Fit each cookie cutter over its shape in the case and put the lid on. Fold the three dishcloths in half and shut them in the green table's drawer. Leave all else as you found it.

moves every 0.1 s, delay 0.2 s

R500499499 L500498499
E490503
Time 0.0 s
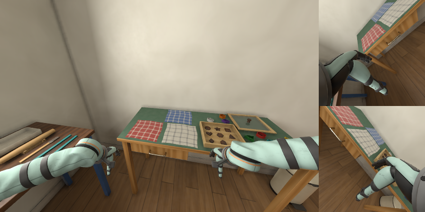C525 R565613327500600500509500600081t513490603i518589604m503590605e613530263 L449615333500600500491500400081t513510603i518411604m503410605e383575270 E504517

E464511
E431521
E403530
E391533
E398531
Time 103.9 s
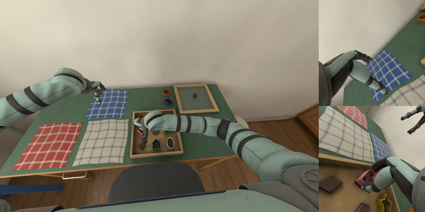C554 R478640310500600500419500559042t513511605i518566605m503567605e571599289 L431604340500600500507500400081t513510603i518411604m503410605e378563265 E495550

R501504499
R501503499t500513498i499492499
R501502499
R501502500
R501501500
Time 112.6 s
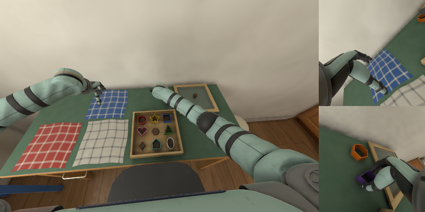C554 R521648367500600500573500568035t513514605i518562605m503562606e553594293 L431604340500600500507500400081t513510603i518411604m503410605e378563265 E495550

Rt500503499i500499499m500499499
Rt501509499i500497499m500499499
Rt501515498i500495499m500498499
hold
Rt500513498i499492499m500494499
Ri499491498
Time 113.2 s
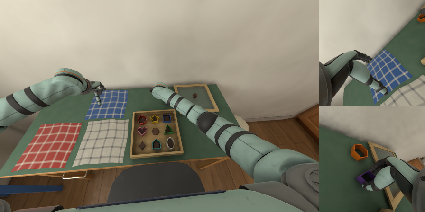C554 R521648367500600500573500568032t513516605i518561605m503561606e553594293 L431604340500600500507500400081t513510603i518411604m503410605e378563265 E495550

hold
hold
R501495499
R501490499
R502486498
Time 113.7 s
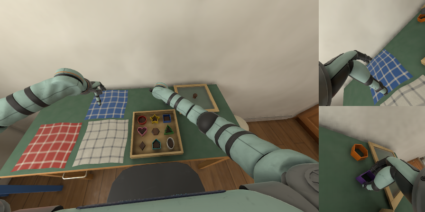C554 R521647367500600500573500568031t513516605i517560605m503560606e553594293 L431604340500600500507500400081t513510603i518411604m503410605e378563265 E495550

R501483497
R498479493500498500500
R495476488500495500500
R492480482500491500500
R490486477500487499500
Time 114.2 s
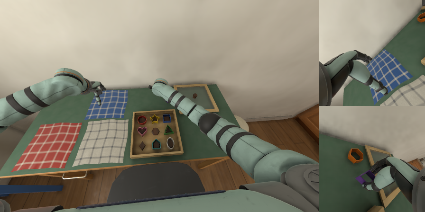C554 R519636363499600501569500572031t513516605i517560605m503560606e555596292 L431604340500600500507500400081t513510603i518411604m503410605e378563265 E495550

R488490475500484499500e513510492
R488493475499483500500e514508493
R489495475499483500500e513507493
R489497476499483500500
R489498476499483500500
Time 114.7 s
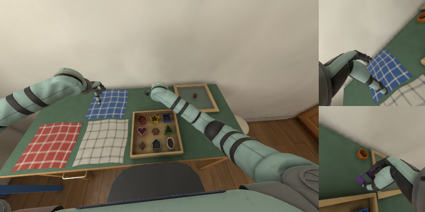C554 R513632352500600501547499588031t513516605i517560605m503560606e562602287 L431604340500600500507500400081t513510603i518411604m503410605e378563265 E495550

R490499476500483500500
R489499477500483500500
R489499477499484500500
R489499477499484500500e512499500
R490500477499483501500
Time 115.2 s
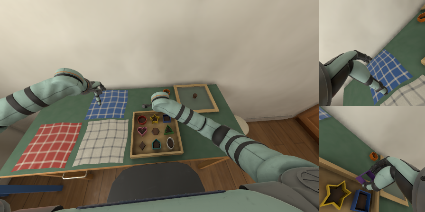C554 R506632339500600501517499599031t513516605i517560605m503560606e568604283 L431604340500600500507500400081t513510603i518411604m503410605e378563265 E495550

R490499477499483501500
R490499477499483500500
R490499477500483500500
R490499478500483500500
R490499478499484500500
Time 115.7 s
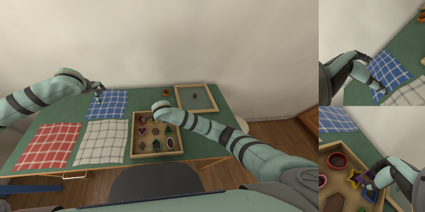C554 R499632326500600501481499598031t513516605i517560605m503560606e574604283 L431604340500600500507500400081t513510603i518411604m503410605e378563265 E495550

R490499478499484500500
R489499477500483500500e506495504
R489498477500483501500e505494505
R490498477499483500500
R490499477499483500500
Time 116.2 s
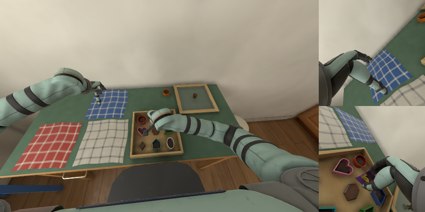C554 R492633314500600501451500587031t513516605i517560605m503560606e577602284 L431604340500600500507500400081t513510603i518411604m503410605e378563265 E495550

R490499478500484500500
R490499478500484500500
R489499477499483501500
R489499477499483501500
R490500478500485500500
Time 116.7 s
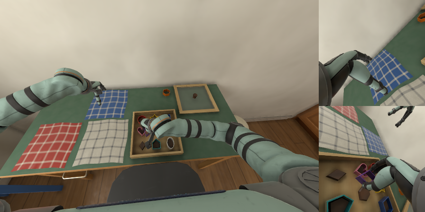C554 R486633301500600500425500567031t513516605i517560605m503560606e577600286 L431604340500600500507500400081t513510603i518411604m503410605e378563265 E495550

R491502479500488500500
R492505482499492500500
R494506485499495500500
R495505488500497500500
R497503492500498501500
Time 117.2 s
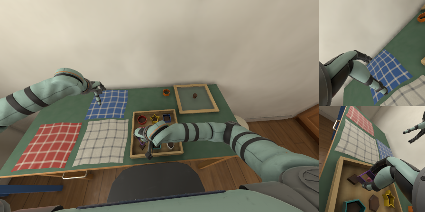C554 R481636292501600500415500553031t513516605i517560605m503560606e574601286 L431604340500600500507500400081t513510603i518411604m503410605e378563265 E495550

R499501496
R501499498500500500500
hold
hold
hold
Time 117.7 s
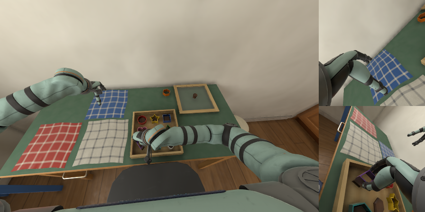C554 R480636290500600500414500552031t513516605i517560605m503560606e573602285 L431604340500600500507500400081t513510603i518411604m503410605e378563265 E495550

R501501499500499500500t499513497i500493499m501495498
R501504499
R502504499500499500500
R502504498
R501504498501498500500
R501504498
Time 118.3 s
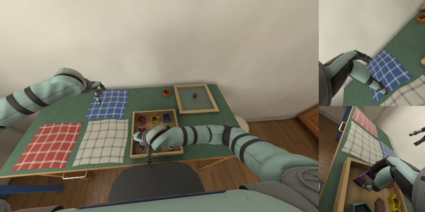C554 R480639290500600500414500550032t511516604i518560605m504561605e574603284 L431604340500600500507500400081t513510603i518411604m503410605e378563265 E495550

R501504499
R501504500t502513497m500494498
R501504499
R501503499
R501502499
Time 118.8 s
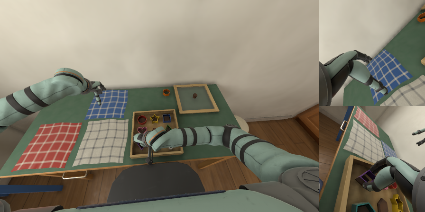C554 R480642290500600500413500549031t512516604i518560605m504560605e574603283 L431604340500600500507500400081t513510603i518411604m503410605e378563265 E495550

R501502499
R501502499
hold
R501500499
R501501499
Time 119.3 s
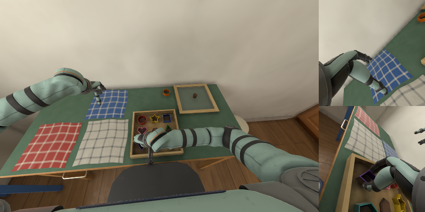C554 R480643290500600501413500549031t512516604i518560605m504560605e575604283 L431604340500600500507500400081t513510603i518411604m503410605e378563265 E495550

R501501499
R501500499
R501500499
R501501500
R501501500
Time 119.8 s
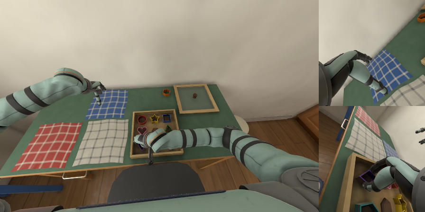C554 R480645290500600501413500549031t512516604i518560605m504560605e575604282 L431604340500600500507500400081t513510603i518411604m503410605e378563265 E495550

Rt502513498
R501500499
hold
hold
R501499499
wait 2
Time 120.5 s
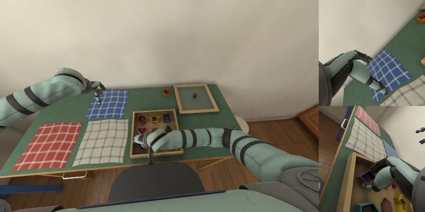C554 R480645290500600501413500549031t513516604i518560605m504560605e575604282 L431604340500600500507500400081t513510603i518411604m503410605e378563265 E495550

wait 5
Rt501511498i500494499m500496499
Rt500505500i500497500m500498500
Rt500499500i500501500m500501500
R501499499t500499500i500501500m500501500
Rt500498500i500502500m500502500
Rt500498500i500502500m500502500
Rt500496500i500505500m500505500
Rt500497500i500505500m500505500
hold
hold
hold
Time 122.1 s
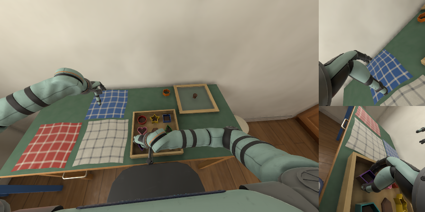C554 R480645290500600501413500549044t512511605i518567606m503567606e575604282 L431604340500600500507500400081t513510603i518411604m503410605e378563265 E495550

hold
R500496499
R500493499
R501489500
R502486501t500498500i500502500m500502500
R505484510t500493500i500508500m500508500
R509483520500502500500t500489500i500511500m500511500
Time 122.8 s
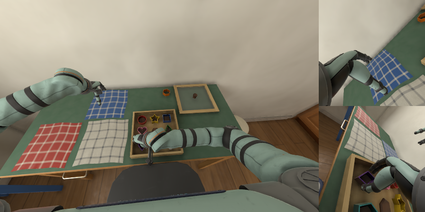C554 R480642290500600501413500549044t512510605i518567606m503568606e575603284 L431604340500600500507500400081t513510603i518411604m503410605e378563265 E495550

R512486529499505500500
R514490536500507500500
R515492539500508500500
R515494538500509501500
R516496538501510501500
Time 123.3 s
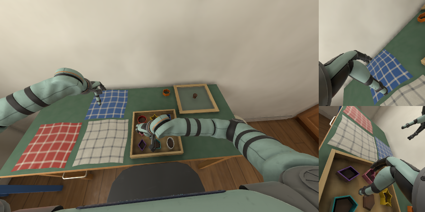C554 R486635305500600500417500556066t512500605i518578606m503578606e580596289 L431604340500600500507500400081t513510603i518411604m503410605e378563265 E495550

R516498538501510500500
R515499539500510500500
R515500539500510500500
R516500538501510500500
R515499538501511500500
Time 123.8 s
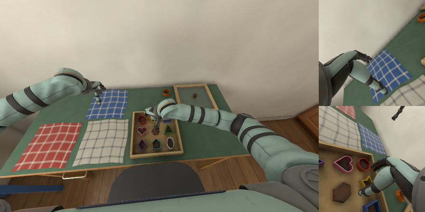C554 R494634327500600499429500570067t512499605i518579606m503579606e583592291 L431604340500600500507500400081t513510603i518411604m503410605e378563265 E495550

R515499538501511500500
R515499539501510500500
R515499539500510500500e494490509
R515499538500511500500e492490509
R515499538501511500500
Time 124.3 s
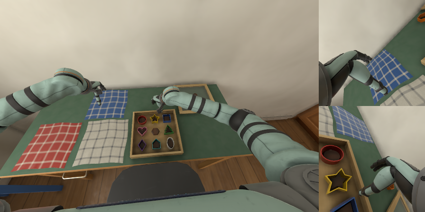C554 R503635349500600499444500583067t512499605i518579606m503579606e581588295 L431604340500600500507500400081t513510603i518411604m503410605e378563265 E495550

R516499538501510500500
R515499538501510500500
R515499539501510500500
R514500537501510500500
R514502535501509499500
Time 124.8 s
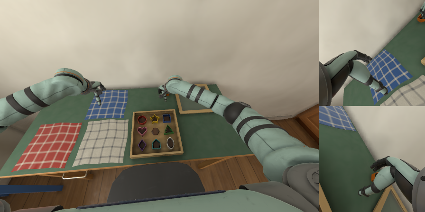C554 R513635373499600499464501593067t512499605i518579606m503579606e574583300 L431604340500600500507500400081t513510603i518411604m503410605e378563265 E495550

R511508528501505499500
R507514519
R505516511
R503516506
R501515502501500500500
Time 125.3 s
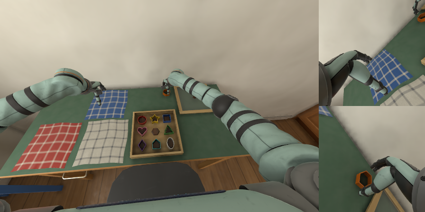C554 R518641387500600499472501596067t512499605i518579606m503579606e562580303 L431604340500600500507500400081t513510603i518411604m503410605e378563264 E495550

R501512499
R501508498
R501505498
R501502498
hold
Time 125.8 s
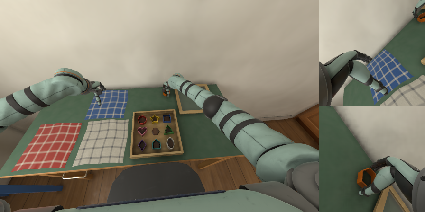C554 R518649388500600499472501596067t512499605i518579606m503579606e554580303 L431604340500600500507500400081t513510603i518411604m503410605e378563265 E495550

hold
hold
hold
R501497497
R501497496
hold
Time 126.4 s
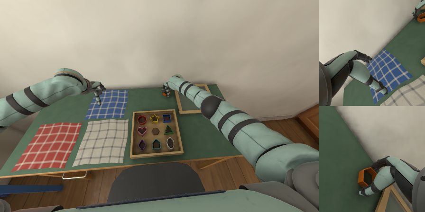C554 R518649388500600500472500596067t512499605i518579606m503579606e554580302 L431604340500600500507500400081t513510603i518411604m503410605e378563265 E495550

hold
hold
Rt500505500i500496500m500495500
hold
Rt500505500i500496500m500495500
Rt500504500i500496500m500495500
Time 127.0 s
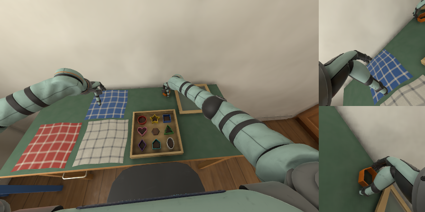C554 R518649388500600499472500596060t512502605i518576606m503575606e555581302 L431604340500600500507500400081t513510603i518411604m503410605e378563265 E495550

Rt500504500i500496500m500495500
Rt500504500i500496500m500495500
Rt500504500i500496500m500495500
Rt500504500i500496500m500495500
Rt500499500i500496500m500499500
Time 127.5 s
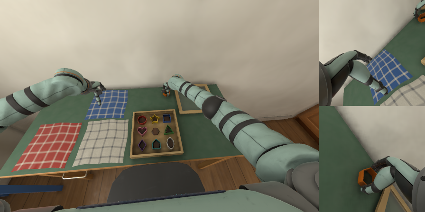C554 R518649388500600499472500596048t513508605i518569606m503568606e555580302 L431604340500600500507500400081t513510603i518411604m503410605e378563265 E495550

Ri500495500
Rt500505500i500498500m500498499
Rt501511499i500497499m500496499
Rt501516499i500495499m500495499
Rt501514499i500493499
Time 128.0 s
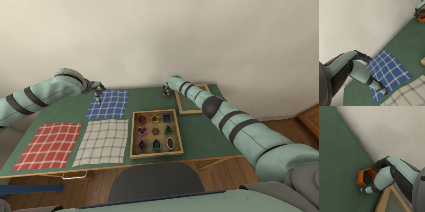C554 R518649388500600499472500596046t513508604i518567605m503567605e555580302 L431604340500600500507500400081t513510603i518411604m503410605e378563265 E495550

Ri500492499m500494499
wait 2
R501494498
R501490498
R501486498
R502482497
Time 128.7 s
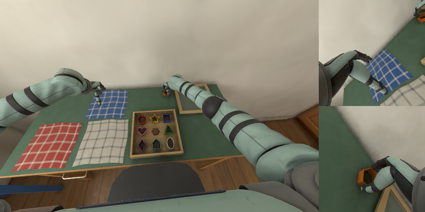C554 R518648388500600499472500596045t513509605i518567605m503567605e557580303 L431604340500600500507500400081t513510603i518411604m503410605e378563265 E495550

R500478493
R498475487500498500500
R496477478500495500500e529500498
R494481469500492501500
R493487462499489501500
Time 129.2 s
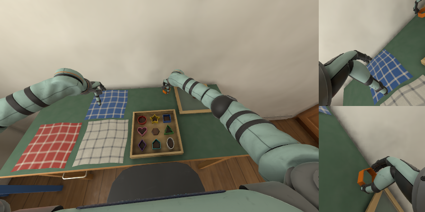C554 R517636383500600500468500595045t513509605i518567605m503567605e569580302 L431604340500600500507500400081t513510603i518411604m503410605e378563264 E495550

R491490459499487500500
R490495457499486500500
R490498457499486500500
R490500457499486500500
R490500456499485501500
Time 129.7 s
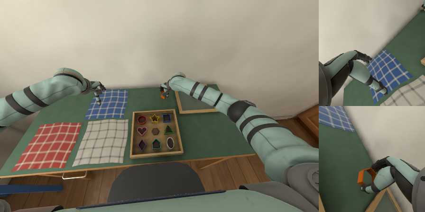C554 R511632361500600501447499585045t513509605i518567605m503567605e583584297 L431604340500600500507500400081t513510603i518411604m503410605e378563265 E495550

R490500456499485501500
R490500457499486500500t500514499
R491500457499486500500
R490499457499485500500
R490500456499485500500
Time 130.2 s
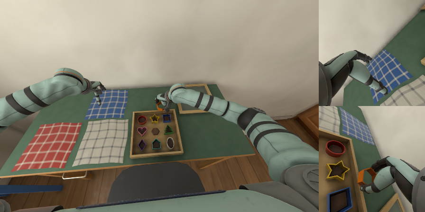C554 R506632340500600501428499570045t513509605i518567605m503567605e590587291 L431604340500600500507500400081t513510603i518411604m503410605e378563265 E495550

R490500457499486500500
R491501460499488500500
R492503464499490500500
R494505473500493500500
R496507482
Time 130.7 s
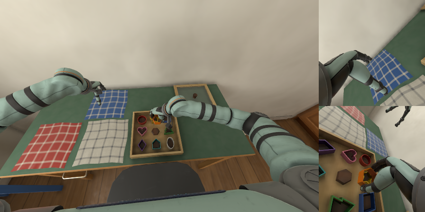C554 R500633318500600500413500550045t513509605i518567605m503567605e592590288 L431604340500600500507500400081t513510603i518411604m503410605e378563265 E495550

R497505488499498501500
R499503492
R500502495
hold
hold
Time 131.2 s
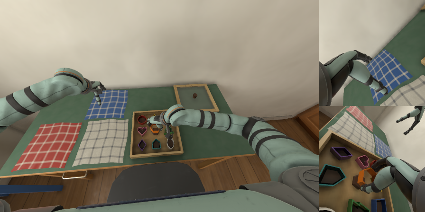C554 R498636310499600500411499545045t513509605i518567605m503567605e592593286 L431604340500600500507500400081t513510603i518411604m503410605e378563265 E495550

hold
hold
hold
R500499500
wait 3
R501500500
R501502500
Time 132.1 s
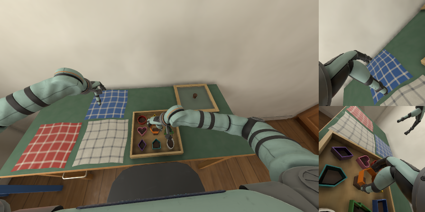C554 R498636310499600500411500545045t513509605i518567605m503567605e591593286 L431604340500600500507500400081t513510603i518411604m503410605e378563265 E495550

R501504499501499500500
R500504499
R500504499500499500500
R501504499500499500500
R501504500500499500500
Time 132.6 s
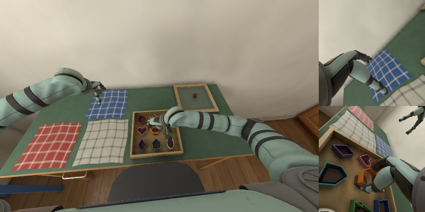C554 R498639310500600500410500544045t513509605i518567605m503567605e591594285 L431604340500600500507500400081t513510603i518411604m503410605e378563265 E495550

R501504500
R501504499
R501504499
R500504499
R500504499
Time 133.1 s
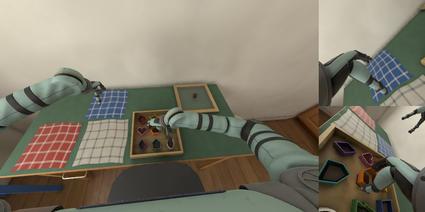C554 R498642310500600500410500543045t513509605i518567605m503567605e591595285 L431604340500600500507500400081t513510603i518411604m503410605e378563265 E495550

R501503499
R501502499
hold
R500500499
R500501499
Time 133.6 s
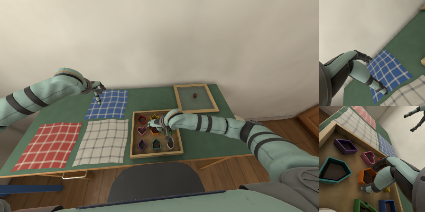C554 R498644310500600500410500543045t513509605i518567605m503567605e591596284 L431604340500600500507500400081t513510603i518411604m503410605e378563265 E495550

R501501499
R501500499
R501501499
hold
R500500499
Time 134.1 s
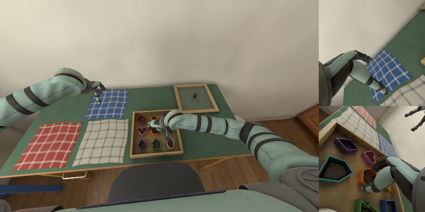C554 R498646310500600500410500543045t513509605i518567605m503567605e591596283 L431604340500600500507500400081t513510603i518411604m503410605e378563265 E495550

R500501499
hold
R501499499
hold
hold
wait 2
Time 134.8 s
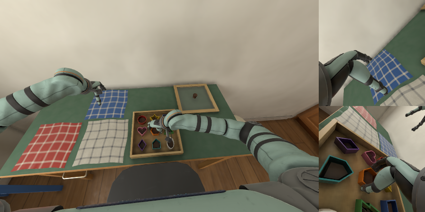C554 R498646310500600500410500543048t512507605i518568605m503568606e591596284 L431604340500600500507500400081t513510603i518411604m503410605e378563265 E495550

hold
Rt500513499i499493500m501494499
Rt500506500i499497500m500497500
Rt500499500i501500500m499500500
Ri501501500m500501500
Rt500499500i500502500m500502500
Rt500498500i500502500m500502500
Rt500497500i500503500m500503500
Rt500496500i500505500m500505500
Rt500499500
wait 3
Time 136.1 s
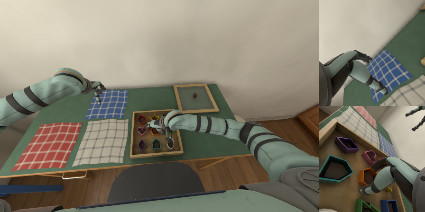C554 R498646310500600500410500543057t512504605i518574605m503574606e591596283 L431604340500600500507500400081t513510603i518411604m503410605e378563265 E495550

R500495499
R501491499
R501488500
R501485500
R506479504
R512476510t500502500i500498500m500497500
